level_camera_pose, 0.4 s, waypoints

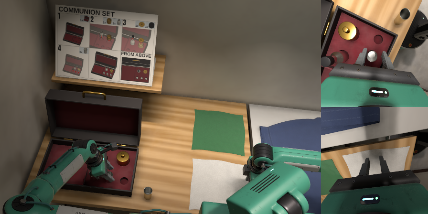R 446 1297 741, -1 100 0, -9 0 -100, 30. L -133 1274 753, 41 91 7, 15 1 -99, 46. Base. Camera 1355, 4 75 66, 100 -6 0
R611824435499600500491500400030 L467818438541591507515501401046 B500500500

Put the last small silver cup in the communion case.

L493819425558581489481501402054
